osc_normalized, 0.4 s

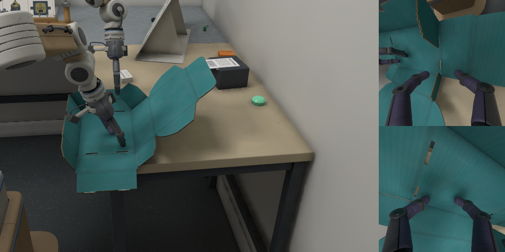R 488 -58 19, 32 14 -94, -40 92 1, 49, tips 0 -33 146, 0 33 147. L 501 142 60, 0 -44 -90, 2 90 -44, 50, tips 0 34 146, 0 -33 147. Base. Camera 479 -1021 636, 18 84 -52, 98 -18 5

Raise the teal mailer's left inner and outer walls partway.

[0.000, 0.000, 0.000, 0.000, 0.000, 0.000, 0.02, 0.000, 0.000, 0.000, 0.000, 0.000, 0.000, -0.183, 0.187, 0.114, 0.147, -0.310, -0.502, 0.20, 0.000, 0.000, 0.000, 0.000, 0.000, 0.000, 0.000, 0.000, 0.000]
